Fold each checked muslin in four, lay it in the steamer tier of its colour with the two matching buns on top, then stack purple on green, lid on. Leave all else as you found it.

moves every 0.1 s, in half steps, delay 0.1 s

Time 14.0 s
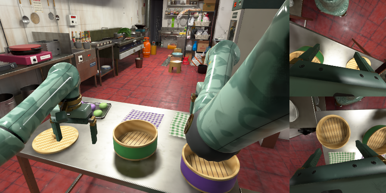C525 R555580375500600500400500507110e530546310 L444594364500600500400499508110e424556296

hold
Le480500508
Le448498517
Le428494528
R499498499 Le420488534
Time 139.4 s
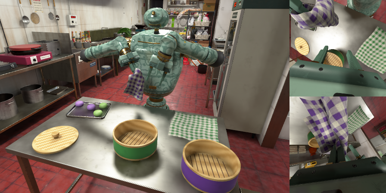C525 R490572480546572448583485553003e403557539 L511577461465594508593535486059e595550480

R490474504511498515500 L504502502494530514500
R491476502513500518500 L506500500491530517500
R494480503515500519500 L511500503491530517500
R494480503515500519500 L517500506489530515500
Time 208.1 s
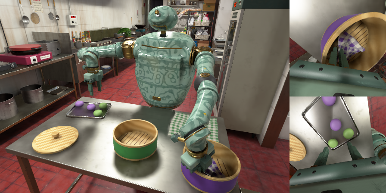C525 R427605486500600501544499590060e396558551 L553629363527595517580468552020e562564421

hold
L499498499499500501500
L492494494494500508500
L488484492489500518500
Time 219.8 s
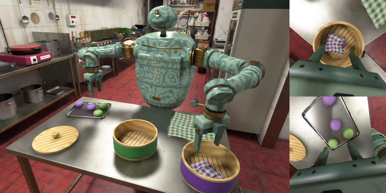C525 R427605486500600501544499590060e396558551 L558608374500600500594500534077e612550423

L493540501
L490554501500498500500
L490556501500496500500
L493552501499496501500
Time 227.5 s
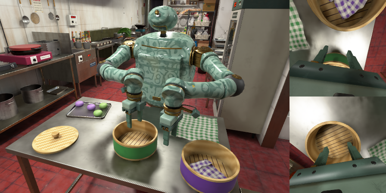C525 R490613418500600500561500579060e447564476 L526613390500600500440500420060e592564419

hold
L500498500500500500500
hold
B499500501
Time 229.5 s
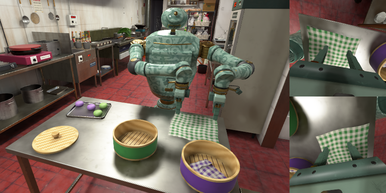C525 R547613453500600500530500595060e486564492 L590613439500600500470500405060e643565489

hold
R500502500 L500502500
R503514503 L500514503
R504534504500502500500 L498534504
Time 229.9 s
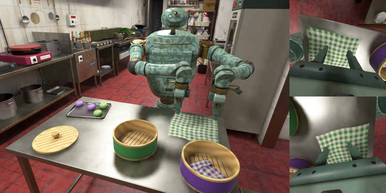C525 R548614453500600500530500595060e487565492 L590614439499600500470500405060e643565489

R505558506 L496558504500502500500
R507576507500502500500 L494574505
R507572507 L497570506499502499500
R504558504499502499500 L498558504
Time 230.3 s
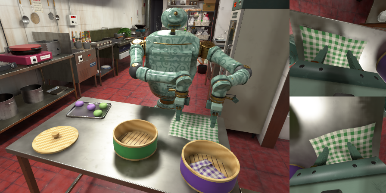C525 R549629454500600500532500595060e489574495 L590629440500600501468500405060e641574491

R503544503 L499544501
R500538503500500500500 L499536501
R500526503 L500526503
R500512500 L501512501
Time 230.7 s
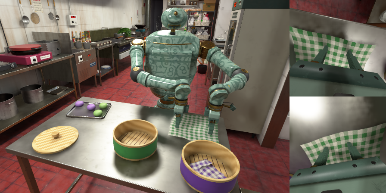C525 R549637454500600500532500595060e490578496 L589637440500600500468500405060e640577491

R500506500 L500506500
R500506500 L500506500
hold
R500508500500500500490 L501506501501500501490
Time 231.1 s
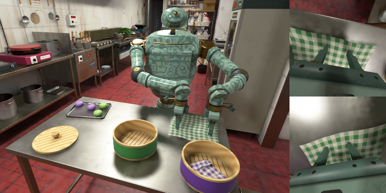C525 R549638454500600500532500595060e490579496 L589637440500600499468499405060e640578492

R500506500500500500490 L503506500503500500490
R500506500501500499490 L503508500501502499490
R501506499501500499490 L503506500501502499490
R503506500500500500490 L506506500503500500490
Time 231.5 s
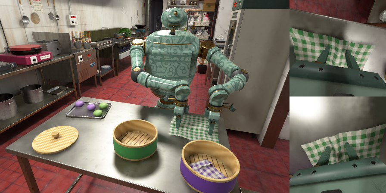C525 R550638454500600500532500595040e490579496 L589637440500600499467499405041e640578492

R503506500500500500490 L506506500503500500490
R503506500501502501490 L506506500501500499490
R501506499501502501490 L504506502501500499490
R500506500501500499490 L504506502501498499490
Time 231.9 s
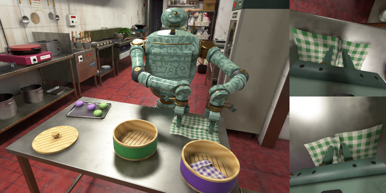C525 R550638454500600500532500595021e491578496 L590637440500600499467499406021e640578492

R500506500501500499490 L503506500500498500490
R499504501500500500491 L501506501500500500490
R499504501500500500495 L503506500501500499494
R499504501500500500495 L503506500501500499495
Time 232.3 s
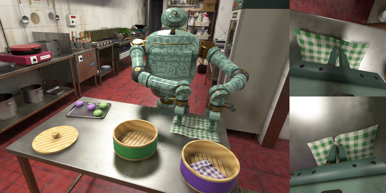C525 R551638454500600500532500595003e491579496 L590637440500600499468499405003e640578492

L503506500501500499495
hold
hold
R496484496 L502486496
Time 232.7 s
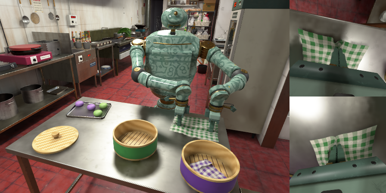C525 R551638454500600500532500595002e491579496 L590637440500600500468500405002e640578492

R493462490 L500462492
R492440485 L497440484
R491428481501500501500 L495426480500500500500
R489420473 L493418471
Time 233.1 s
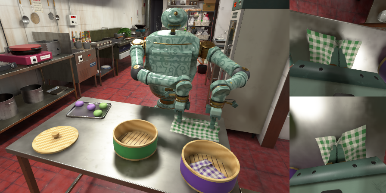C525 R549627451500600500532500595002e490572494 L589626437500600500468500405002e639572489

R486416464 L488414463
R482426457 L484424455
R484446455499500501500 L485446454
R489492473493500504500 L491492473493500501500
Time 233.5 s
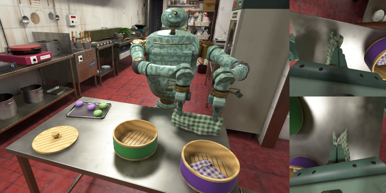C525 R546611442500600500532500595002e494562492 L586611428500600501468501405002e631563484

R497538497484500506500 L500538497484500503500
R509554524478500509500 L512554525477500507500
R515550546473500511500 L518548546471500510500
R517542557471500510500 L521540556471500510500
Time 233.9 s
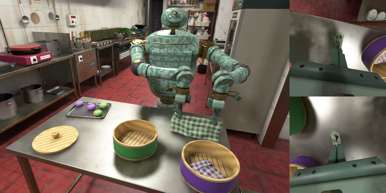C525 R548620445494599485532516593002e489568493 L587620431495599485469484406002e642571490

R518538559474500510500 L521538559473500509500
R517536555477500510500 L518536556476500509500
R517534552478500509500 L519534553478502509500
R515532549481500506500 L517530552481502506500
